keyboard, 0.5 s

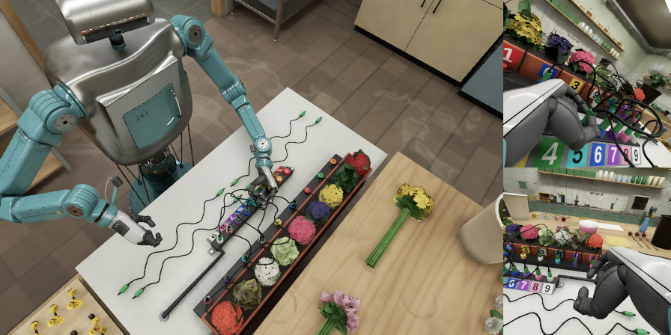R -227 917 304, 51 82 27, 56 -7 -83, 11, tips 18 29 106, 17 66 107, 6 44 74. L 69 1034 450, -57 22 -79, -80 6 60, 3, tips 21 -34 107, 18 -58 109, 6 -45 63. Base. Camera 1945, 5 87 50, 100 -5 0

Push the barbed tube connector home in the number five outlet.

L> a3 r19 s2 i2 j3 z6 thumb -2 2 0 index -1 -6 -1 middle 0 1 6
